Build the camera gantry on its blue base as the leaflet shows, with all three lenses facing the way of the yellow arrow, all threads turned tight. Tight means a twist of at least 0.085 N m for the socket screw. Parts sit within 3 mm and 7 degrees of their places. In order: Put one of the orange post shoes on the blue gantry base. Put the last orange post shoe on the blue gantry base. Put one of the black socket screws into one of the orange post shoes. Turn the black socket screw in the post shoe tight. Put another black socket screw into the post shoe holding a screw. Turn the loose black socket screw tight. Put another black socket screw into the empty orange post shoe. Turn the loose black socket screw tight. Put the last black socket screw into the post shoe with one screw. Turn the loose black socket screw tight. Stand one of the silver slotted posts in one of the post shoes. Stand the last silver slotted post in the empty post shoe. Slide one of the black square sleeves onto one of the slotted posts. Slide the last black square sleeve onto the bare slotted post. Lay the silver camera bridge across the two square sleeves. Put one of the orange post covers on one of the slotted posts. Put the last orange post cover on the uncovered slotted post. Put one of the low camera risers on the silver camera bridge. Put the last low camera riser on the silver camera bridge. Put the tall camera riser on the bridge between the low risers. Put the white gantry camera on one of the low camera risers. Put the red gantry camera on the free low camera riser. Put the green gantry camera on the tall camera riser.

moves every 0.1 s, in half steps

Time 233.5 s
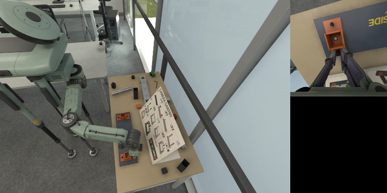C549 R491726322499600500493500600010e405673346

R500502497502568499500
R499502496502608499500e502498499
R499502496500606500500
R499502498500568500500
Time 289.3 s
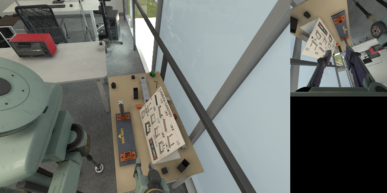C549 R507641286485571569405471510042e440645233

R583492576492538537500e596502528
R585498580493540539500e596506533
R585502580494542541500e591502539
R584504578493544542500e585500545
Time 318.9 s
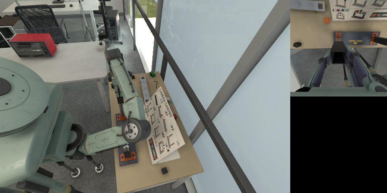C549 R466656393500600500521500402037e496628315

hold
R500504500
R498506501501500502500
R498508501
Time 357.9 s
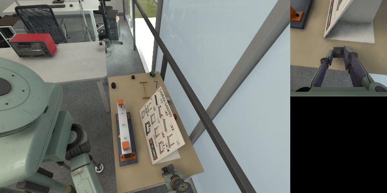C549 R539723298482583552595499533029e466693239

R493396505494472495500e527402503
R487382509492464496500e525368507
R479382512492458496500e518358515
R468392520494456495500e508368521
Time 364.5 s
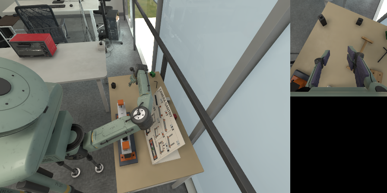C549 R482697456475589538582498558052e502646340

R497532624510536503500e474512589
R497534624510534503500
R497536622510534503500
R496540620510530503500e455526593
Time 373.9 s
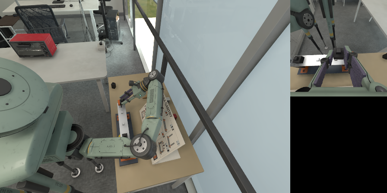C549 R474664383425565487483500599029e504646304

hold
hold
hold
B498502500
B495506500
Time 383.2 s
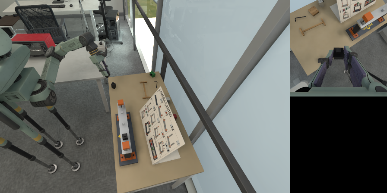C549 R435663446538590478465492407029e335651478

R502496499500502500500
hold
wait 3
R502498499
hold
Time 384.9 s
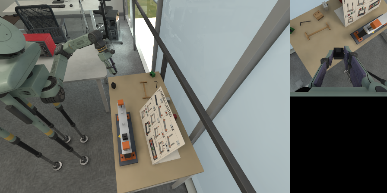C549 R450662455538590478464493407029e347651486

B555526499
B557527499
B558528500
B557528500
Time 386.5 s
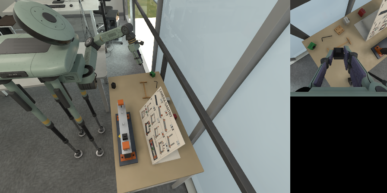C549 R495662485538590478464492407029e395651519

R493490469505514504500
R486484434510528508500
R480488412512542511500
R477496401514552512500
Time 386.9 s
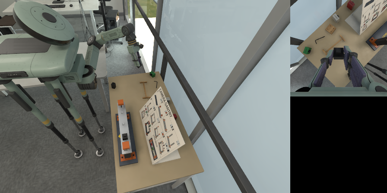C549 R492660471527593477443496418029e401647518

R477498397512558514500
R477498401509560516500
R479500407506562515500
R479500410503564515500
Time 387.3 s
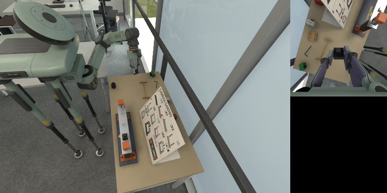C549 R488660449506597476412493452029e419642514

R479500410501566516500
R481500413497564517500
R481500413491564516500
R479500414489564515500
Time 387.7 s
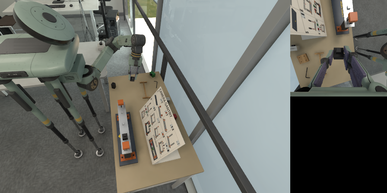C549 R483660430482595476402481500029e440642507

R480500416487562516500e588510448
R479500414484562516500e589518442
R481502413480562517500e592530436
R482504415477558516500e575518436
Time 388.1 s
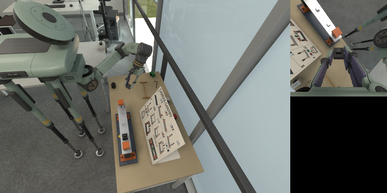C549 R479660411460589478416474548029e460647494

R480506412473558517500e565514435
R479510410470556516500e569530427
R479520410468554517500e563536429
R480532412468550517500e554536431
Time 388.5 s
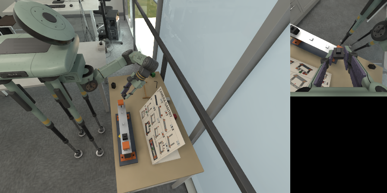C549 R475663391440578481448480583029e475652479

R481552421465548517500e552562434
R485570433465542517500e546588443
R491574460471532515500e529590465
R495566482478522510500e516576484
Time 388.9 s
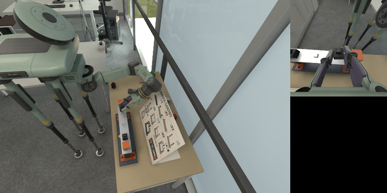C549 R472678379426565484476497597029e485668467

R498538494488510504500e505542497
R500514500496504501500
hold
hold
hold
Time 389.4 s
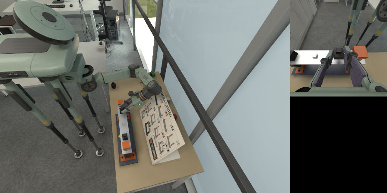C549 R472681378425564484479500598029e485674466

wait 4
R498502501
R495504503
R495506503500500497500
R500508503
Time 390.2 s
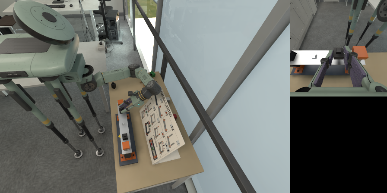C549 R472682379426565484479500598029e485674467

R501510502
R500510500
R500510500
R500510500
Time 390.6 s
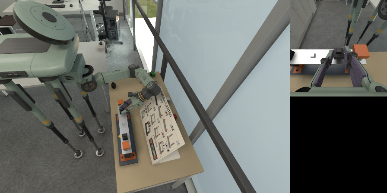C549 R472684379426565484479500598029e485675467

R500510500
R500510500
R500510500
R500510500
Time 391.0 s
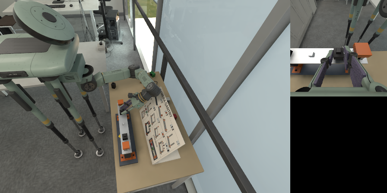C549 R472686379426565484479500598029e485677468

R500508500
R500500500
R500498500
hold
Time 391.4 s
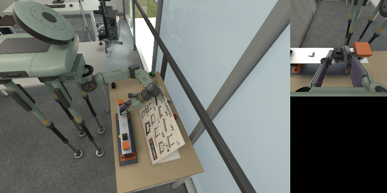C549 R472687379426565484479500598029e485677468

hold
hold
hold
R500498500500500500513
R499496498
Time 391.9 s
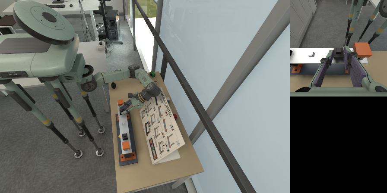C549 R472686379426565484479500598030e485677468

hold
R500500500
hold
R512490504e498478504
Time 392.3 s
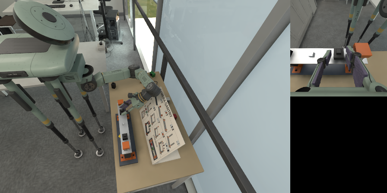C549 R472686379426565484479500598042e485677468

R529474507e498454504
R534460525510492500500e492444510
R530452550526482502500e482430527
R512466572538472502500e461410552
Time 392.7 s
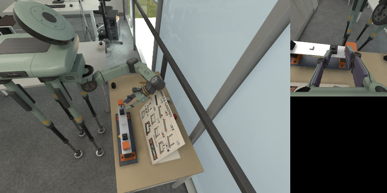C549 R478677387427566485470488595042e483665471

R490492583547466501510e446418569
R478510587552462500500e442436570
R474516582550462499500e440446561
R472520578550462499500e436444555
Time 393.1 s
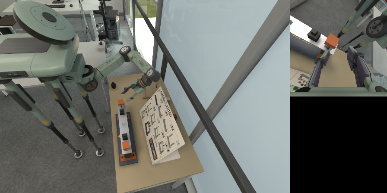C549 R473679405430570490446455571052e470649485

R472520576550460499500
R474520572552460498500
R474522572553458495500e444470539
R475522569550458494500e451498542
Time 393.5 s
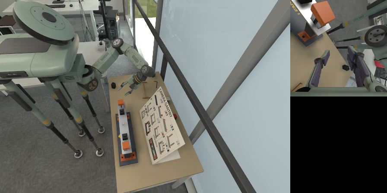C549 R467684421433574497428437529052e456639495

R476520570550456494500e447492539
R478520569550456494500e445488533
R475520569550456492500e443484530
R475520569549456490500e441490531
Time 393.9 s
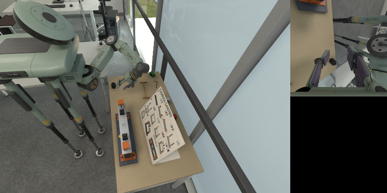C549 R461689436437577503424438479052e443637503

R475520569548454488500e438488526
R474524572546454490500e436496528
R474524572546454490500e437494525
R474524574545454488500e431486519
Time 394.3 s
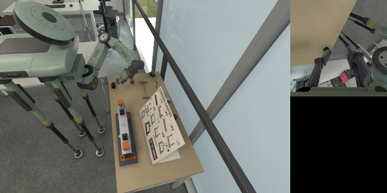C549 R455694452441580508436460435052e429636509

R472526576542456487500e429498520
R472532578541456486500e428516526
R472538578540456484500e431524527
R475544569535460488500e441520520
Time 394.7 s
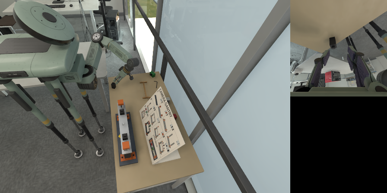C549 R449701469445582514461489409052e412638513

R481548550528470490500e463524516
R492538527517482493500e481520511
R499516508
hold
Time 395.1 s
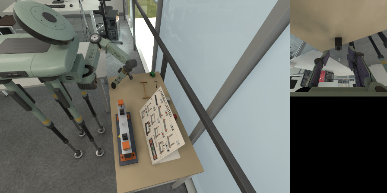C549 R447708474446583516471500404052e407642516

hold
R500500500
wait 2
R500502500
R500504500
hold
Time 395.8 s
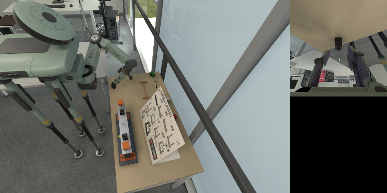C549 R447708474446583516471500404052e407642516

hold
R500502500
R492518503
R485536506
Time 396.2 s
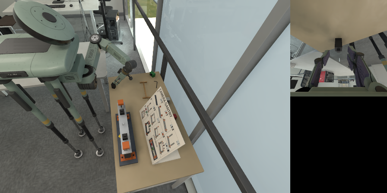C549 R445711474446583516471500404052e407642516

R480540507
R477536506502500499500
R477534506
R479534508
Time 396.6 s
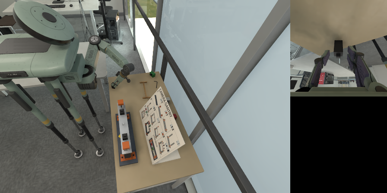C549 R441719476447583517471501404052e403646518

R482530505
R482528505
R486522505
R488518504500500500469
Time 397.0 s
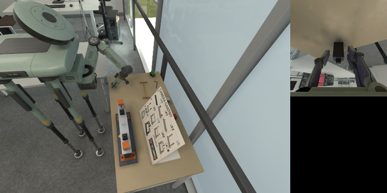C549 R437725477447583517471501404052e400649519

hold
hold
hold
hold
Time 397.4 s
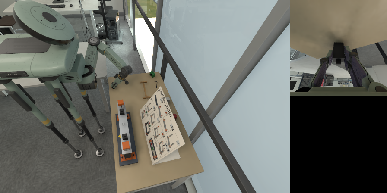C549 R437725477447583517471501404030e400650519

hold
hold
hold
R500496500
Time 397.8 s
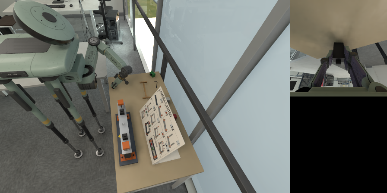C549 R437725477447583517471501404029e400650519

R499474498500498500490
R497448492
R493424466499496498500
R487412436500492500500e508462487
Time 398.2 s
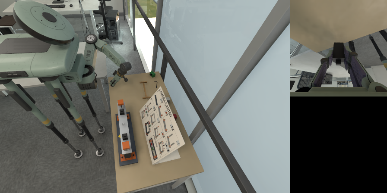C549 R436712472448584515473501404029e397644517

R484420411498490501500e535476490
R485434395498488501500e563492495
R490444388500486503500e585488489
R496450383498486501500e592470475
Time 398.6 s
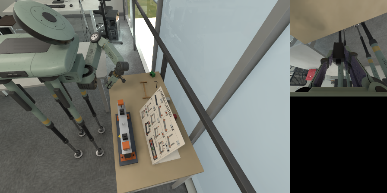C549 R434698449447584512481502402029e409639514

R503454378498484501500e614488471
R509456377497484502500e631510467
R517458378497484502500e643526456
R522460377498484501500e641526443
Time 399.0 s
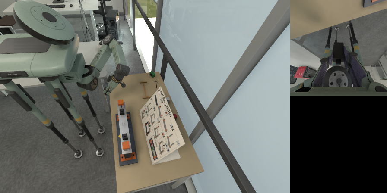C549 R437688423446584506492501400029e437638506

R527460381497484500500e626520429
R536458380497484500500e615512417
R542460383498484501500e597504412
R547462386498484501500e588512406
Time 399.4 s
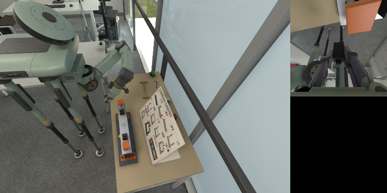C549 R445679397445584499503501400029e462640489

R554464389498484501500e572504408
R559466393498484501500e561504406
R566470395499486498500e557512404
R571478396497488500500
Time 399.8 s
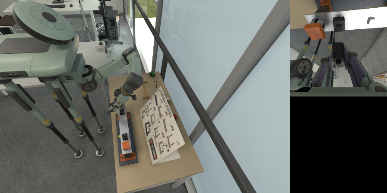C549 R459672375445583493513501401029e477642468

R579492401498488501500
R581506407500488500500
R562532435500490500500
R538550464499492498500
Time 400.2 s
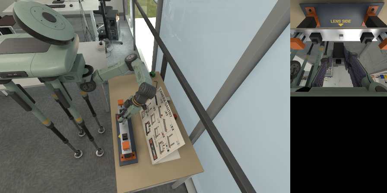C549 R474675358445583490520501402029e484643450

R519536485
hold
R502502499
hold
hold
